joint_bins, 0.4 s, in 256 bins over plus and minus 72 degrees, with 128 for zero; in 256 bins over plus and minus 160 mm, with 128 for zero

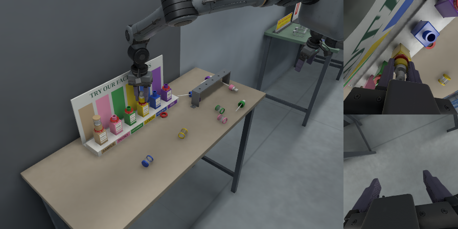R joints -29 10 -7 129 -5 -89 1, 299 -237 933, 19 -6 -98, 25 -96 11, 94. L joints 55 82 -88 75 -57 4 52, 337 648 937, 0 0 -100, -53 -85 0, 29. Torso joints 578. Base. Camera -647 919 1611, 73 -31 -60, -39 -92 0

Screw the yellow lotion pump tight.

128 128 128 128 128 128 128 255 134 128 120 128 130 129 51 43 128 128 128 128
